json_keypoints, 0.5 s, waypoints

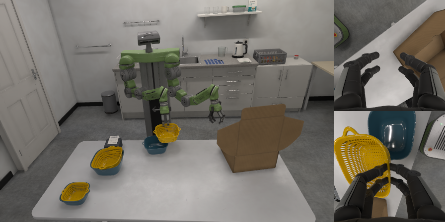R 475 151 212, 25 5 -97, -95 -16 -26, 0, tips 18 -8 146, 18 4 146, -18 5 145, -18 -7 146. L 421 547 201, 15 14 -98, 55 81 21, 45, tips 19 31 147, 18 -30 147, -18 -30 146, -18 31 146. Base. Camera 1908 328 1102, -88 -10 -47, -8 99 -6
{"right": {"points": [445.0, 144.8, 327.9, 484.8, 152.5, 214.5, 465.7, 149.4, 209.4], "thumb": [18.3, -8.1, 145.8], "index": [18.4, 4.2, 145.9], "middle": [-18.4, 5.3, 145.5], "ring": [-18.4, -6.9, 146.0]}, "left": {"points": [402.9, 530.1, 318.6, 439.2, 573.8, 208.0, 403.0, 521.1, 194.5], "thumb": [18.5, 30.8, 146.6], "index": [18.4, -30.5, 146.5], "middle": [-18.4, -30.2, 146.1], "ring": [-18.4, 31.0, 146.2]}, "base": [0.0, 0.0, 0.000]}

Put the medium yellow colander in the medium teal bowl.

{"right": {"points": [445.3, 144.2, 327.8, 485.1, 151.8, 214.4, 466.0, 148.7, 209.3], "thumb": [18.4, 11.5, 134.7], "index": [18.4, -23.9, 127.9], "middle": [-18.4, -21.6, 128.7], "ring": [-18.4, 21.7, 128.4]}, "left": {"points": [403.4, 529.8, 318.6, 439.7, 573.4, 207.9, 403.5, 520.5, 194.5], "thumb": [18.5, 30.9, 146.5], "index": [18.4, -30.7, 146.5], "middle": [-18.4, -29.7, 146.0], "ring": [-18.4, 31.3, 146.2]}, "base": [-30.9, -90.1, -0.002]}
